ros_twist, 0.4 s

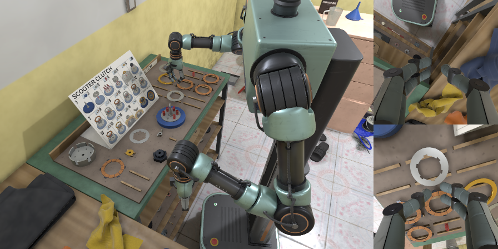R 418 -456 110, 3 -5 -100, 83 -55 6, 14, tips 0 -16 145, 12 15 146, -12 15 146. L 288 276 159, 0 -1 -100, -17 98 -1, 17, tips 0 18 146, 12 -16 147, -12 -16 147. Base. Camera 227 693 940, 8 -70 -71, -99 -11 -1

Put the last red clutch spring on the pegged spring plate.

right_twist: {linear: {x: -0.087, y: -0.216, z: -0.046}, angular: {x: 0.03, y: -0.02, z: -0.18}}
right_gripper: {position: 0.013}
right_thumb: {thumb_x: 0.000, thumb_y: 0.000, thumb_z: 0.000}
right_index: {index_x: 0.000, index_y: 0.000, index_z: 0.000}
right_middle: {middle_x: 0.000, middle_y: 0.000, middle_z: 0.000}
left_twist: {linear: {x: 0.000, y: -0.001, z: 0.000}, angular: {x: 0.00, y: 0.00, z: 0.00}}
left_gripper: {position: 0.017}
left_thumb: {thumb_x: 0.000, thumb_y: 0.000, thumb_z: 0.000}
left_index: {index_x: 0.000, index_y: 0.000, index_z: 0.000}
left_middle: {middle_x: 0.000, middle_y: 0.000, middle_z: 0.000}
cmd_vel: {linear: {x: 0.000, y: 0.000}, angular: {z: 0.000}}
